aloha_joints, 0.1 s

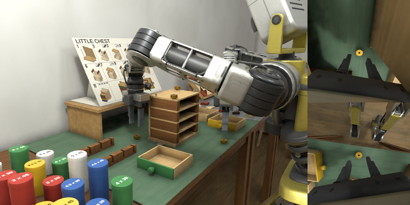R joints 100 27 -95 139 -84 83 -91, 234 -67 73, 0 0 -100, -38 93 0, 44. L joints 112 15 -125 72 120 -71 126, 531 102 72, 0 1 -100, -99 16 0, 44. Torso joints 335. Base. Camera -110 825 383, 59 -77 -23, -79 -61 0
[1.951, 0.263, -2.189, 1.263, 2.101, -1.240, 2.203, 0.40, 1.753, 0.471, -1.660, 2.431, -1.468, 1.445, -1.581, 0.40, 0.335, 0.000, 0.000, 0.000]

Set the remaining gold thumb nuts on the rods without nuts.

[1.945, 0.261, -2.195, 1.261, 2.101, -1.231, 2.246, 0.40, 1.739, 0.470, -1.676, 2.431, -1.492, 1.439, -1.570, 0.40, 0.335, 0.000, 0.000, 0.000]
